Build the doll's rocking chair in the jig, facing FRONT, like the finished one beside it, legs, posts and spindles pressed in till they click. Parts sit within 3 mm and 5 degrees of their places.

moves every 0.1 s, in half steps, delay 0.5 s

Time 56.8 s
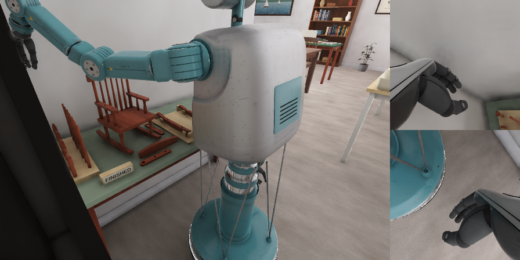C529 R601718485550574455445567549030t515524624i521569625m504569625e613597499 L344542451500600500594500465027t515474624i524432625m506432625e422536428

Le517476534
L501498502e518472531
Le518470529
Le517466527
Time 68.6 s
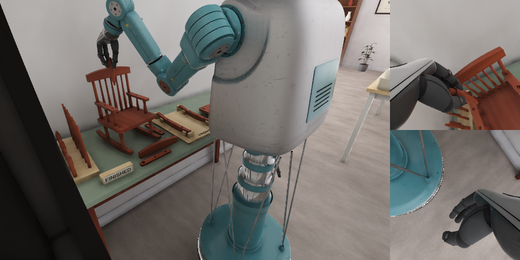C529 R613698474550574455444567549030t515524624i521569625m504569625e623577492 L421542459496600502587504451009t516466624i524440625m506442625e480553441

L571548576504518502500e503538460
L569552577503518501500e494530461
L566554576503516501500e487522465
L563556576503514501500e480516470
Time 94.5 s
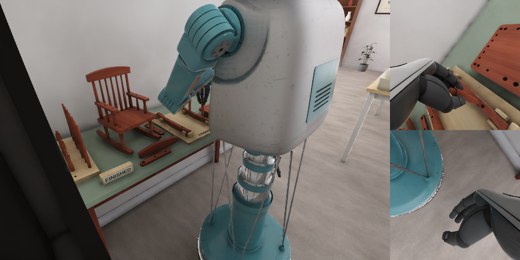C529 R613698474550574455444567549030t515524624i521569625m504569625e623577492 L510601509497600499547500412008t516465624i524441625m507443625e482566429

L500504500
L500504500
L500506500
L500500500
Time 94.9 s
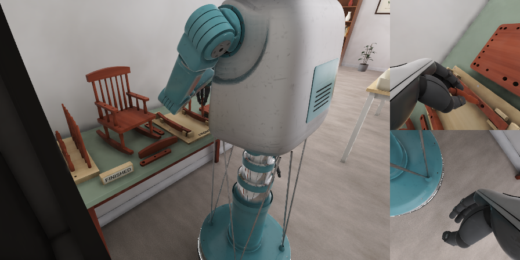C529 R613698474550574455444567549030t515524624i521569625m504569625e623577492 L510602509497600499547500412008t516465624i524441625m507443625e482566429

hold
hold
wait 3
L502490489505500504500
L506480477511500510500t502487495i497509497
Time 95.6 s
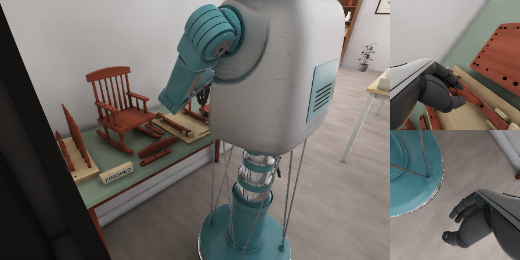C529 R613698473550574455444567549030t515524624i521569625m504569625e623577492 L510603509497600499547500412008t516465624i524441625m507443625e482567428

L510482467516500514500
L510490465516500514500
L506496477509500511500
hold
L500500500500500500500
hold
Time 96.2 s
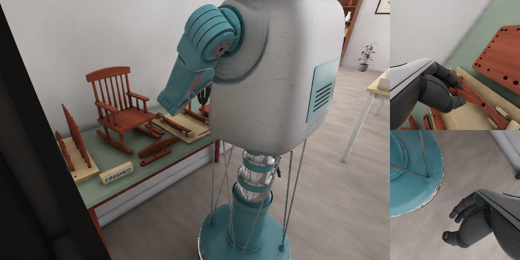C529 R613698473550574455444567549030t515524624i521569625m504569625e623577492 L511600507493600505547507412008t516465624i524441625m507443625e481567427

hold
L513512508502500503500
L523524516502498506500
L520522513502498506500
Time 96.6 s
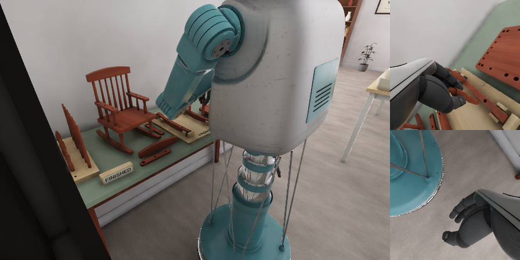C529 R613698474550574455444567549030t515524624i521569625m504569625e623577492 L512599503487599511547515413008t516465624i523440625m507443625e480569423

L508512505501500502500
L501506497
L501504497
L503504498
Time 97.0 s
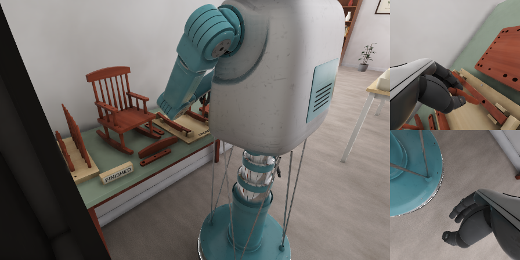C529 R613698473550574455444567549030t515524624i521569625m504569625e623577492 L513601504486598511546517413008t516465624i523440625m507443625e481570423

hold
L498502501495500496500t500487496i499509497
L493502507490500492500
L488502510489500490500
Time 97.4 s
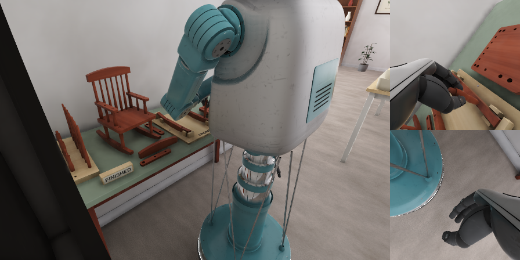C529 R613698473550574455444567549030t515524624i521569625m504569625e623577492 L515603505485598512547518413008t516465624i523440625m507443625e484570425

L490504511491500489500
L491504508492500491500
L494506506493500493500
L497506502
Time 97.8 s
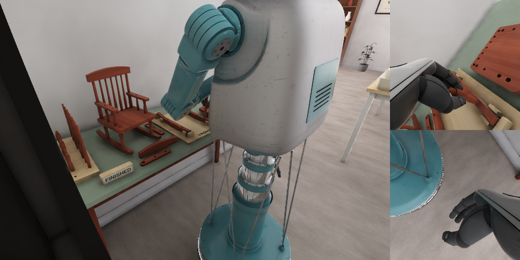C529 R613698473550574455444567549030t515524624i521569625m504569625e623577492 L515603505486599510547515413009t516466624i524441625m507443625e484570424

hold
hold
L489490509498500501500e482480516
L481476519e471466528
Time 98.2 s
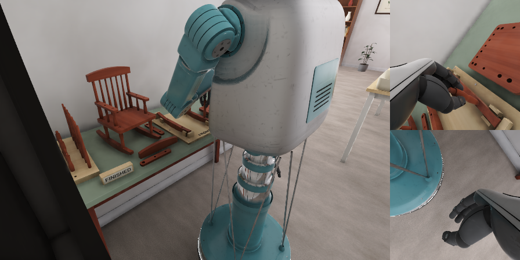C529 R613698473550574455444567549030t515524624i521569625m504569625e623577492 L514604507493600503548506412008t516465624i524441625m507443625e484569426

L484478515e478472521
L494490506
L500498500
hold
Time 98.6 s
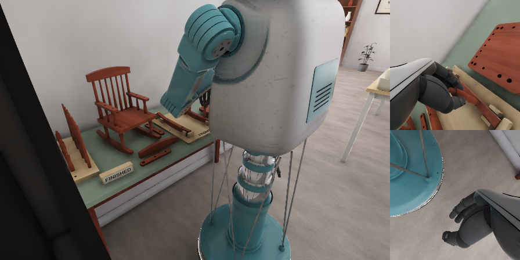C529 R613698473550574455444567549030t515524624i521569625m504569625e623577492 L513604507494600502548505412008t516465624i524441625m507443625e484569426

hold
hold
hold
L500502500
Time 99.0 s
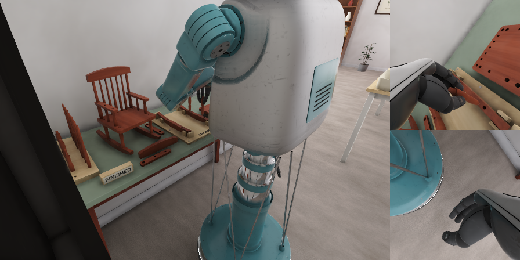C529 R613698473550574455444567549030t515524624i521569625m504569625e623577492 L511600509494600501548504412008t515465624i524441625m507443625e480564430

L500504500
L500504500
L500504500
L500506500
L500506500
L500504500
L500504500
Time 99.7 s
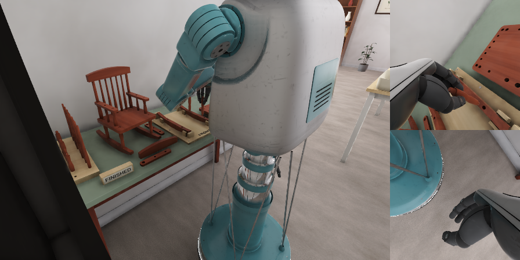C529 R613698474550574455444567549030t515524624i521569625m504569625e623577492 L511601509494600502548504412008t515465624i524441625m507443625e480564430

L500506500
hold
L500504500
L500500500
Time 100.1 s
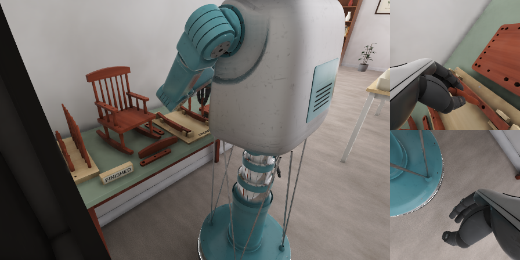C529 R613698473550574455444567549030t515524624i521569625m504569625e623577492 L511602509493600501548504412008t515465624i524441625m507443625e480564430

hold
hold
hold
hold
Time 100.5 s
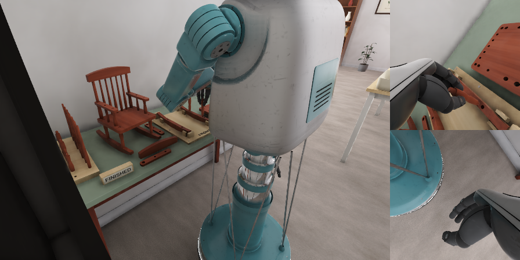C529 R613698473550574455444567549030t515524624i521569625m504569625e623577492 L511603510493600502548505412008t515465624i524441625m507443625e480565430

hold
L502488489505500504500
L506480477508500509500
L509482466513500513500
L510490465514500515500
L506496477510500508500
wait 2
